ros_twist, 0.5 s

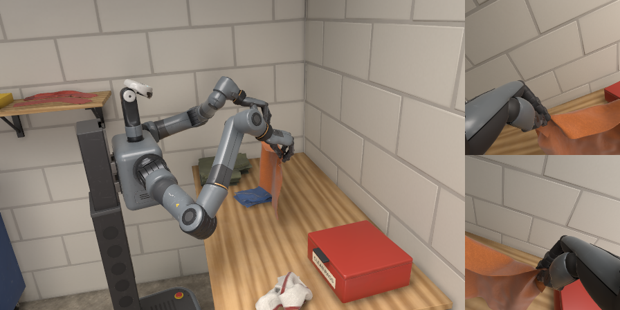R 515 -359 353, 21 32 -92, 95 -30 11, 0, tips 14 42 123, 24 49 124, 6 52 126, -13 47 121. L 556 -142 401, 16 -27 -95, -98 7 -19, 0, tips 12 -43 123, 23 -44 123, 6 -55 127, -13 -48 121. Base. Camera -79 -1425 844, 33 87 -37, 92 -38 -6

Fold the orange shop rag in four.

right_twist: {linear: {x: -0.054, y: -0.024, z: 0.008}, angular: {x: -0.28, y: 0.02, z: 0.19}}
right_gripper: {position: 0.000}
right_thumb: {thumb_x: 0.000, thumb_y: 0.000, thumb_z: 0.000}
right_index: {index_x: 0.000, index_y: 0.000, index_z: 0.000}
right_middle: {middle_x: 0.000, middle_y: 0.000, middle_z: 0.000}
right_ring: {ring_x: 0.000, ring_y: 0.000, ring_z: 0.000}
left_twist: {linear: {x: -0.055, y: 0.001, z: -0.047}, angular: {x: 0.15, y: 0.03, z: -0.19}}
left_gripper: {position: 0.000}
left_thumb: {thumb_x: 0.000, thumb_y: 0.000, thumb_z: 0.000}
left_index: {index_x: 0.000, index_y: 0.000, index_z: 0.000}
left_middle: {middle_x: 0.000, middle_y: 0.000, middle_z: 0.000}
left_ring: {ring_x: 0.000, ring_y: 0.000, ring_z: 0.000}
cmd_vel: {linear: {x: 0.000, y: 0.000}, angular: {z: 0.000}}
